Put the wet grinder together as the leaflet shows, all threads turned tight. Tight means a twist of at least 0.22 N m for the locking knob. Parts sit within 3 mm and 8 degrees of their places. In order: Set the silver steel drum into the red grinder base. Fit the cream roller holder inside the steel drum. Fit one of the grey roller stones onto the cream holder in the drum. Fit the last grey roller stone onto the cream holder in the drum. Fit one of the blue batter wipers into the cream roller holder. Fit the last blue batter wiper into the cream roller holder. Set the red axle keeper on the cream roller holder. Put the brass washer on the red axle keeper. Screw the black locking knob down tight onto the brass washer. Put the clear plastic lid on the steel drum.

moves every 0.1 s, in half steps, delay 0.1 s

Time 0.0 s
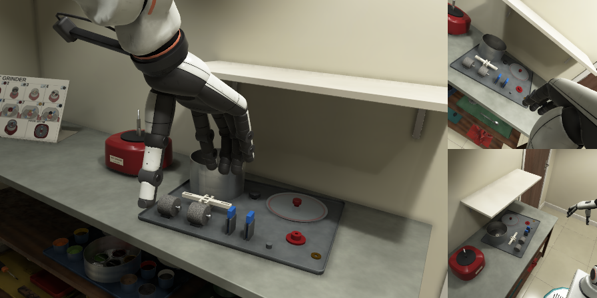C519 R485548376500600500555500583136t521485675i530648677m506649678r482650673l460647646e370475367

hold
B503502500
B511507500
B521514500
R500500507 B532521500
B540527500
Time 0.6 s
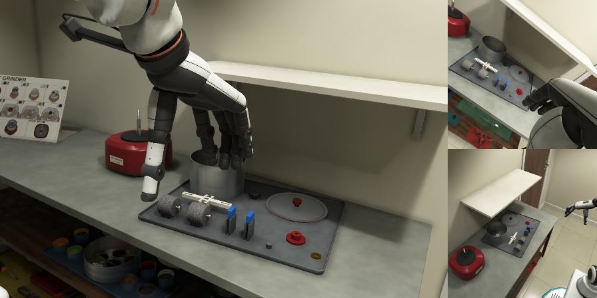C519 R485548383500600500555500583136t521484675i530648677m506649678r482650673l460647646e370475373

B546531500
B551534500
B553535501
B552534501
B550533500
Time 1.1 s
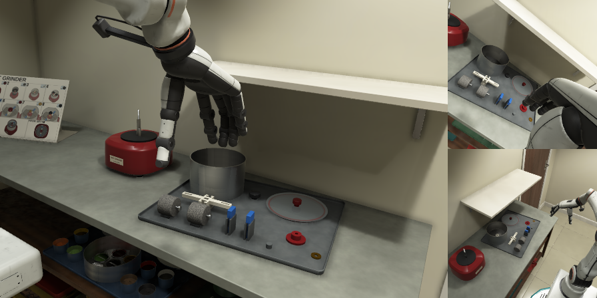C519 R485548416500600500555500583136t521484675i530648677m506649678r482650673l460647646e370475403

B546530500
R498498499 B539526500
B530520500
B520514500
B510507500
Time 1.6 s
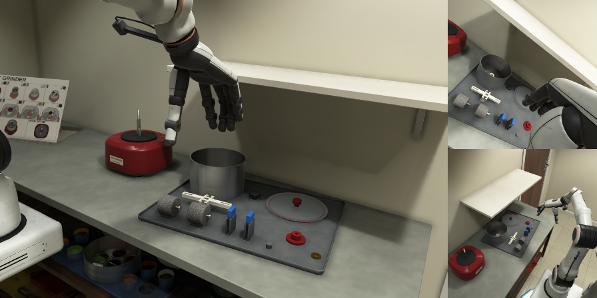C519 R485548440500600499555500583136t521484675i530648677m506649678r482650673l460647646e370475430

hold
hold
hold
hold
hold
R499504502
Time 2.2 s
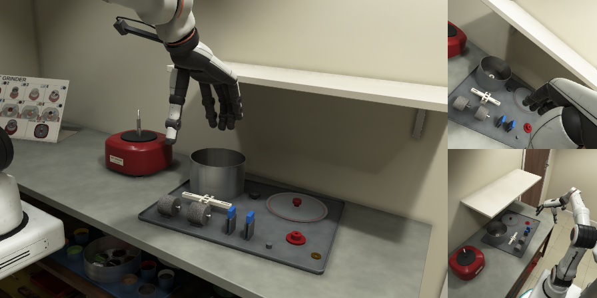C519 R485548442500600500555500583136t521484675i530648677m506649678r482650673l460647646e370475433

R500518500e500518500
R500534500e500536500
R498546499e500544500
R497548500e500542500
R499548502e500542500
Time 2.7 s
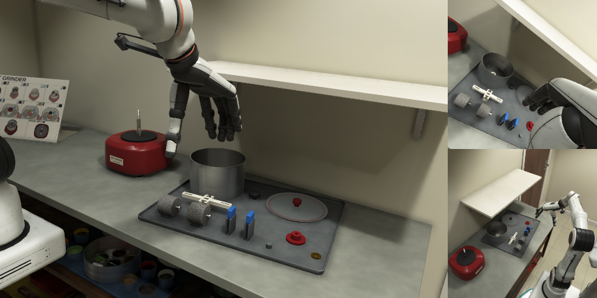C519 R485556442500600500555500583136t521484675i530648677m506649678r482650673l460647646e370482433

R499542502e500542500
R499538502e500542500
R500540500e500542500
R500542500e500542500
R498536499e500542500
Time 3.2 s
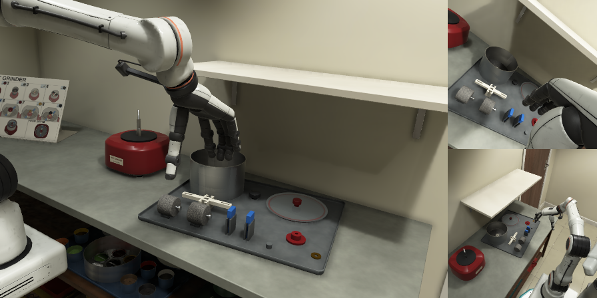C519 R485568442500600500555500583136t521484675i530648677m506649678r482650673l460647646e370493433

R497526500e497540500
Re497524500
hold
R500498500
hold
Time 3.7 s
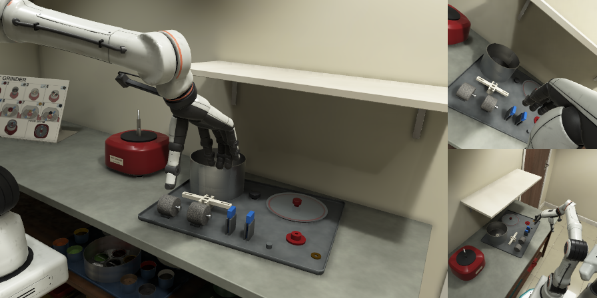C519 R485573442500600500555500583136t521484675i530648677m506649678r482650673l460647646e370501433

hold
R500506513498510506500t500502501i500498501m500497500r500497500l500498501
R505514526496520512500t500508501i500492501m500492500r500492500l500494503
R507522540495530516500t500511501i500488501m500488500r500488500l500492504
R509528549495538521500t500513501i500491500m500488500r500488500
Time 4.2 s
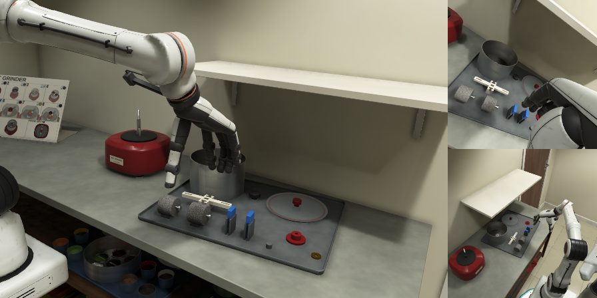C519 R485575446493600498563505577131t521490676i530640679m506644678r482644673l460643648e370501433

R509530552493542522500t500512500i500496498m500488500r500488500
R509528552493544522500t500512500i500494499m500488500r500488500l501496502
R505522546494546518500t500511500i500490500m500488500r500488500
R504518538494546515500t500512500i500489500m500488500r500488500l500495502
R500508527496548512500t500511500i500489500m500488500r500488500l500492503
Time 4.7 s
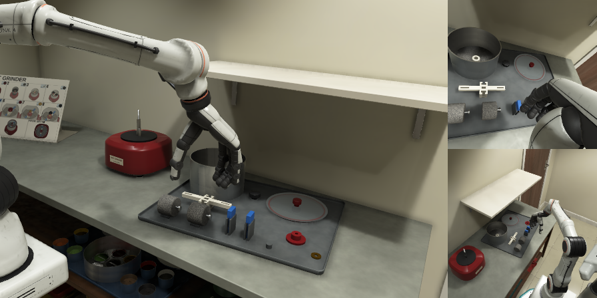C519 R486582459472596500586525545095t522509677i530627678m506624678r482624673l461636652e375501434

R497502520497548508500t500510500i500490500m500488500r500488500l500492503
R493494512495550504500t500509500i500489500m500488500r500488500l500491502
R493490510494550501500t500509500i500489500m500488500r500488500l500488501
R493486510500550497500t500509500i500488500m500488500r500488500l500487500
R496488512502548494500t500509500i500487500m500489500r500489500l500489500
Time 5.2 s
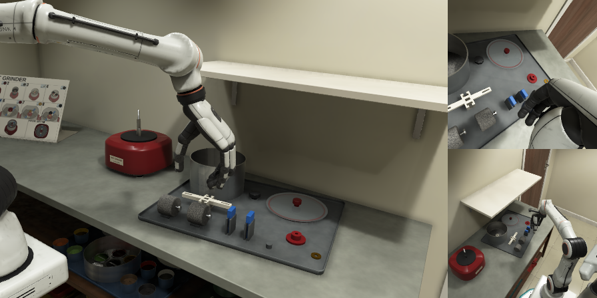C519 R485582464469594511595531500062t521524677i530610678m506605678r482605673l461619655e373501435

R499488519506548489500t500509500i500487500m500495500r500495500l500488500
R501492528511548486500t500509500i500494500m500496500r500497500l500488500
R504496538515546484500t500501499i500498499l500488500
R511502548516542482500t501512497i500492498m500495499
R518514566520536483500t500502500i500498500m500499500l500498500
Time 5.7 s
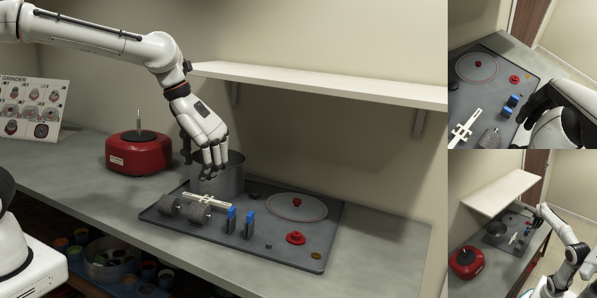C519 R487580473489595530589523461040t522535676i530597678m506595678r482596673l461600655e364501433

R523526579525530483500t500510498i500495499m500498499l500499500
R529534586526524485500t499496502i500503501m500502501
R530536587525518486500t499497501m500502500
R530538584524516488500
R530538584524516488500t500499500
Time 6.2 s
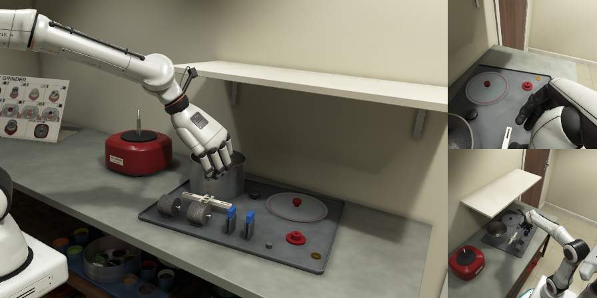C519 R496587496511586549581521445035t521538677i530594678m506595678r482596673l461599655e368500434

R529536581524514488500
R527534577524514488500
R520526560517512490500
R513518542513508492500
R509508522
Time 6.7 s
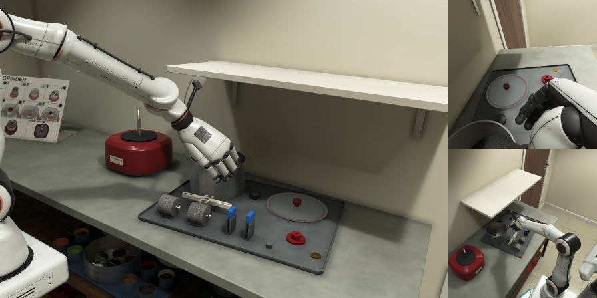C519 R503595516525575562577524440036t521538676i530595678m506596678r482596673l461599655e379501441

hold
R500498497
hold
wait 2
R500498497
R501498496
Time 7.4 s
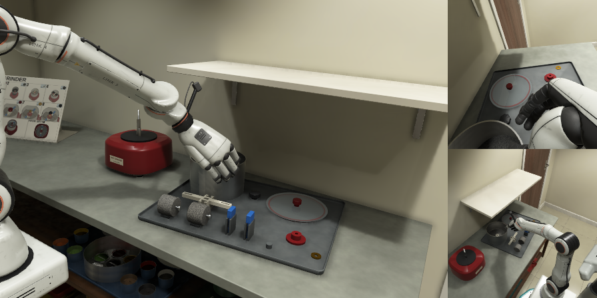C519 R504596518527573563576524440036t521538676i530595678m506596678r482596673l461599655e380502442

hold
hold
hold
R510512507
R519524514
R525536521
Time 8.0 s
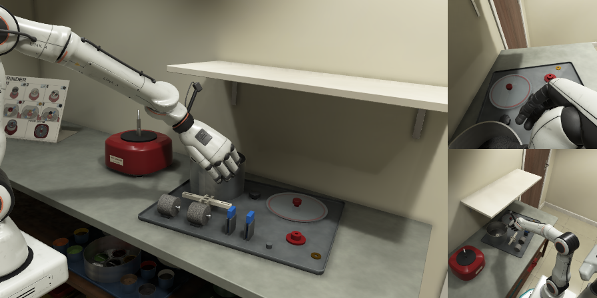C519 R505597518527573563576524440036t521538676i530595678m506596678r482596673l461599655e381502443

R525536521
R526540522
R526538522
R525540521
R523538519
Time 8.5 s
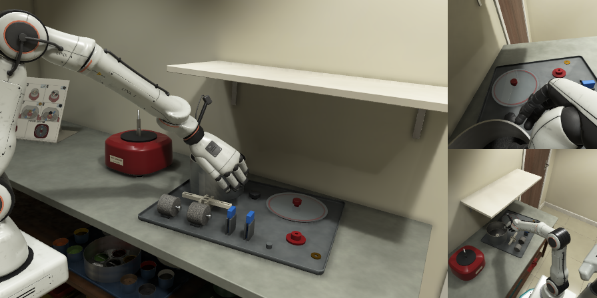C519 R512607524526573563576524440036t521538676i530595678m506596678r482596673l461599655e392505450

R521534515
R518524513
R510514507
hold
hold
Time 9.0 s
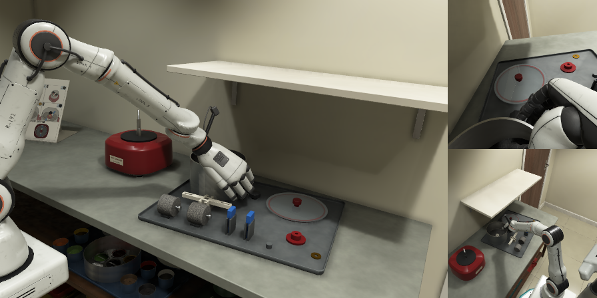C519 R518616529526573563577524440036t521538676i530595678m506596678r482596673l461599655e400509456

hold
hold
hold
R497496500
hold
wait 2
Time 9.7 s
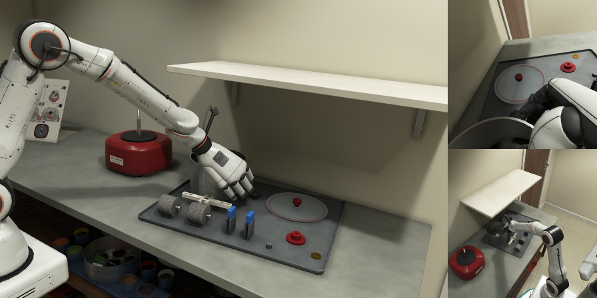C519 R517616529527573563576524440036t521538676i530595678m506596678r482596673l461599655e400509456

Rt500505500i500495500m500496500r500495500l500495500
hold
Ri500495500m500496500r500495500l500495500
Rt500504500i500494500m500496500r500495500l501494500
Ri500495500m500496500r500495500l501494500
Rt500503500i500494500m500496500r500495500l500494500
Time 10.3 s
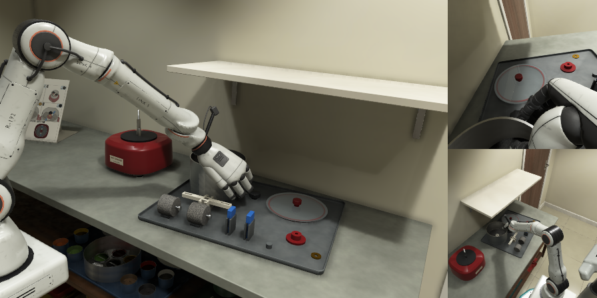C519 R517616529527573563576524440023t521544676i530587678m506590678r482589673l461591655e400509456

Rt500504500i500494500m500496500r500495500l500495500
Rt500504500i500494500m500496500r500495500l500495500
Rt500504500i500494500m500496500r500495500l500495500
Rt500504500i500494500m500495500r500495500l500495500
Rt500499500i500494499m500495500r500499500l500495500
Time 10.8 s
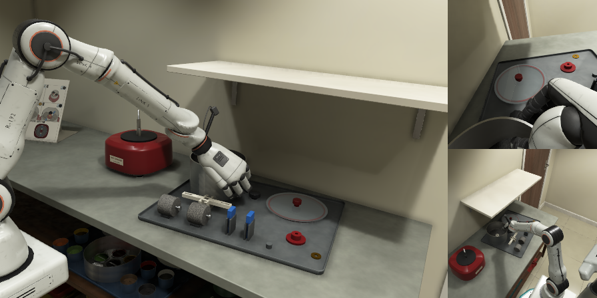C519 R517616529527573563576524440011t522549677i530579679m506584678r482582673l461582655e400509456

Ri500499499m500495500l500495500
Rt501512496i500492497m500498498r500497499
Rt502527491i499487495m500496497r500496498
Rt503535486i498481493m500493496r501495498
Rt502527489i498481492m500492496r501494498
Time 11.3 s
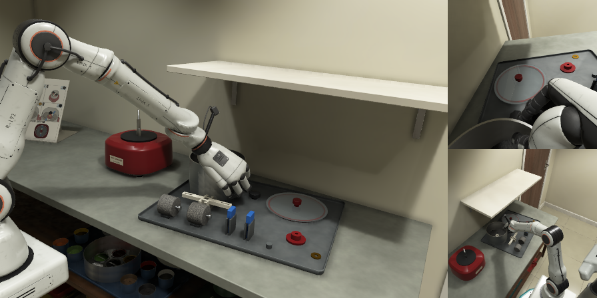C519 R517615529527573563576524440000t522557674i530575678m506580677r482580673l461577655e400509456

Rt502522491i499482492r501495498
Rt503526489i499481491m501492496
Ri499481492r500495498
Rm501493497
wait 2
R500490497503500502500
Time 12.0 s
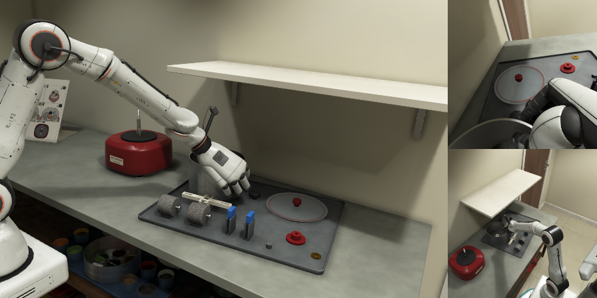C519 R517615529527573562576523440000t522557674i531574678m506579676r482579672l461577655e400509456

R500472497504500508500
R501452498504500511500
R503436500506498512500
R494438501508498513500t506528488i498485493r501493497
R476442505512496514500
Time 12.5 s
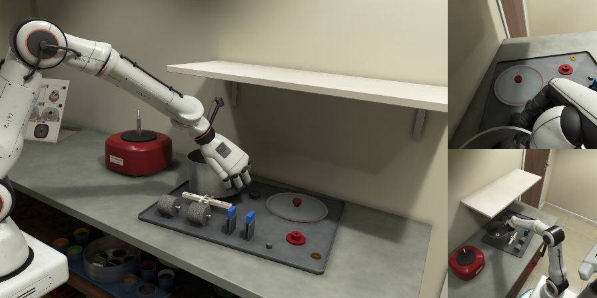C519 R518608528522575563574529439000t517557674i531571677m506581677r481583674l461577655e398508454

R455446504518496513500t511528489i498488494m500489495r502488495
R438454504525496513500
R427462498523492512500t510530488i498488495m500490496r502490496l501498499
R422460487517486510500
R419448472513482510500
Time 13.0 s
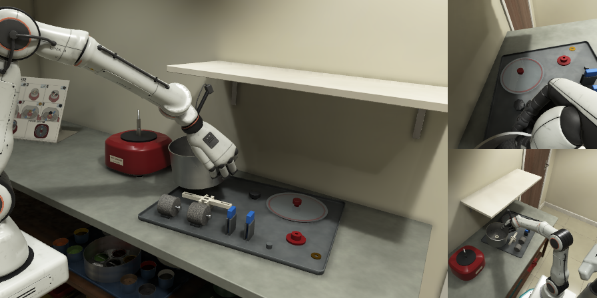C519 R503599530514567573575540448000t514556674i530568676m506583678r481587675l461577655e388504447

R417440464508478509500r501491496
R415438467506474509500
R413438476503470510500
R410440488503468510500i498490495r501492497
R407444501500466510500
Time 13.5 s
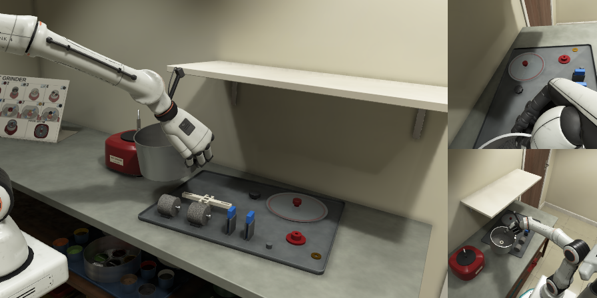C519 R479585523498566575585541467000t514555674i530568676m506583678r482588674l460578655e367501433

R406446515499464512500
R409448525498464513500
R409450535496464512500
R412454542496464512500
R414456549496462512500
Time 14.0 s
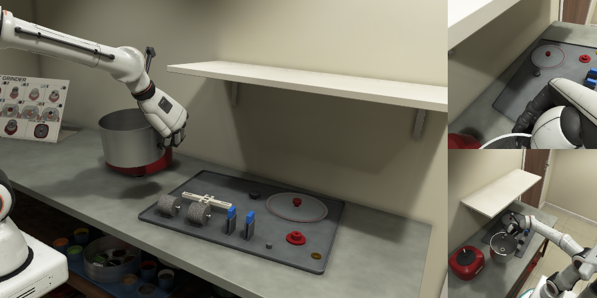C519 R454574529474570567591540493000t513556674i529568676m506583678r482589674l460579656e356502425

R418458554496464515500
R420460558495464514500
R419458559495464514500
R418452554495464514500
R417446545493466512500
